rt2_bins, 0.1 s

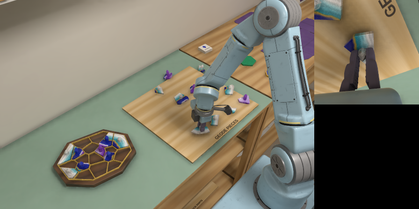R 409 -24 40, -1 -1 -100, -90 43 0, 12. Base. Camera -28 636 884, 53 -51 -68, -70 -72 0

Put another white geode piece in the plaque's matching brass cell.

0 129 130 138 128 128 124 230 128 128 128
